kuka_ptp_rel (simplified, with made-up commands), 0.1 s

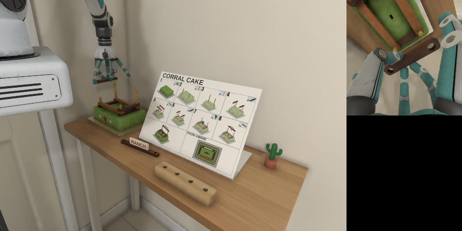R joints -56 48 84 0 49 -52, 410 513 1027, 0 0 -100, -30 95 0, 21, tips 0 -18 146, 89 -29 145, 11 15 146, -11 15 146, -100 -32 140. Torso joints 841. Base. Camera 118 -485 1257, 52 76 -39, 83 -55 3

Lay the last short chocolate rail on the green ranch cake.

PTP_REL {A1 0.04, A2 0.23, A3 -0.21, A4 0.00, A5 -0.01, A6 0.46}
GRIP(6.7)
